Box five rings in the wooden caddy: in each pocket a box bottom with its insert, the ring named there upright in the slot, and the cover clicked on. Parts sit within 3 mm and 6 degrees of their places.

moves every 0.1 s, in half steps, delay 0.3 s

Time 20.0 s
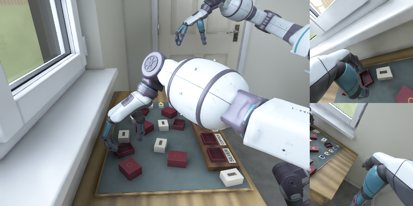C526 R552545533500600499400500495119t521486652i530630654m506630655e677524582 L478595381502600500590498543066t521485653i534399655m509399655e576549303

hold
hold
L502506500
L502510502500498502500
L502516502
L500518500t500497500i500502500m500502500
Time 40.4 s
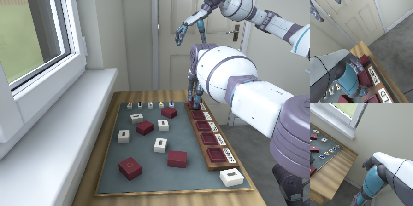C526 R552545533500600499400500495119t521486652i530630654m506630655e677524582 L546596452494600493502494400051t521479653i534408654m509408654e570550319

hold
hold
hold
L500500500500502500500t501490499i500505499m500504499
Lt500499500i500501500m500501500
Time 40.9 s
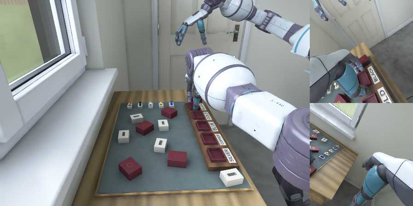C526 R552545533500600499400500495119t521486652i530630654m506630655e677524582 L546597451500600499503499400051t522479653i533408655m509408654e571555317

Lt500501500i500499500m500499500
hold
Lt500501500i500499500m500499500
Li500499500m500499500
Lt500504500i500495500m500495500
L500496500
L500486500i500497500m500497500
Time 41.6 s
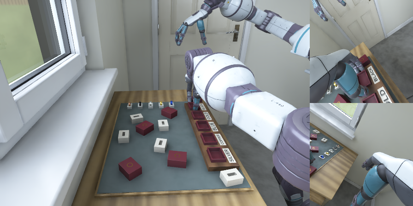C526 R552545533500600499400500495119t521486652i530630654m506630655e677524582 L545597451500600499502499400055t521481653i533406655m509407654e571555317

L496476496t500499500i500498500m500499500e498480498
L477474479500498500500i500499500m500499500
L457478457t500497500i500501500m499500500
L440484440500496498500i500501500
L430490430
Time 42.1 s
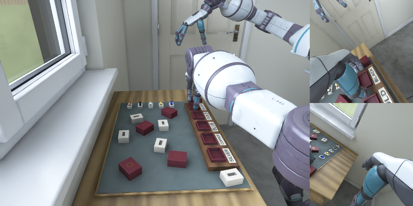C526 R552545533500600499400500495119t521486652i530630654m506630655e677524582 L545595451500600499502499400063t521485653i533402655m510402655e571553317

L426496428500496500500e515500468
L426500428500496500500e515498468
L426502430500496500500e511500476
L428506430e509506480
L436510436500498500500e508508486
